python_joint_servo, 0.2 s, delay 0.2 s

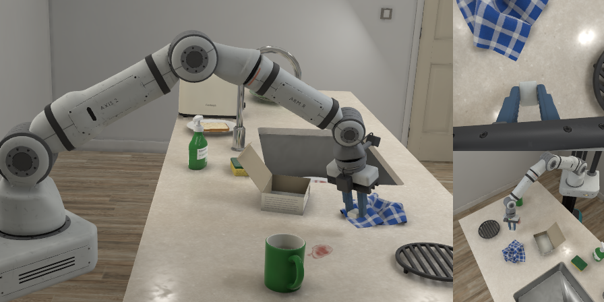R joints 39 53 66 16 48 129, 661 -429 73, 32 1 -95, 4 -100 0, 25. Torso joints 565. Camera -575 -1194 621, 69 67 -28, 70 -71 4
arm.servo_j([0.683, 0.923, 1.158, 0.284, 0.832, 2.248])
arm.gripper.move(0.025)
torso.move(0.565)

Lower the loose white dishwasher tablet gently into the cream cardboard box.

arm.servo_j([0.590, 0.806, 1.275, 0.322, 0.852, 2.133])
arm.gripper.move(0.022)
